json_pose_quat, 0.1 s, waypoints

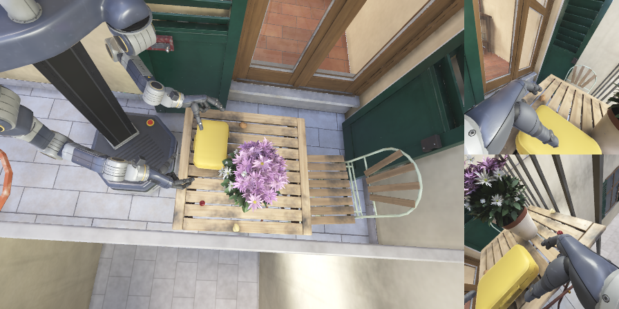R 431 93 797, -3 89 -46, 97 -8 -22, 96, tips 15 -12 123, 24 105 124, 6 106 125, -10 40 66, -21 39 60. L 349 306 836, 81 11 -57, 9 -99 -6, 96, tips 15 12 123, 24 -106 124, 6 -106 125, -10 -40 66, -21 -39 60. Camera 661 -7 1710, -15 30 -94, 66 74 13
{"right": {"position": [0.431, 0.093, 0.797], "rotation": [0.415, -0.666, -0.534, -0.314], "gripper": 0.096, "thumb": [0.015, -0.012, 0.123], "index": [0.024, 0.105, 0.124], "middle": [0.006, 0.106, 0.125], "ring": [-0.010, 0.040, 0.066], "little": [-0.021, 0.039, 0.060]}, "left": {"position": [0.349, 0.306, 0.836], "rotation": [0.048, -0.886, -0.024, -0.460], "gripper": 0.096, "thumb": [0.015, 0.012, 0.123], "index": [0.024, -0.106, 0.124], "middle": [0.006, -0.106, 0.125], "ring": [-0.010, -0.040, 0.066], "little": [-0.021, -0.039, 0.060]}}

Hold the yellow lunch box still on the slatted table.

{"right": {"rotation": [0.415, -0.665, -0.536, -0.314], "middle": [0.005, 0.106, 0.125]}, "left": {"position": [0.330, 0.294, 0.819], "rotation": [0.012, -0.886, -0.057, -0.460], "ring": [-0.010, -0.041, 0.066]}}
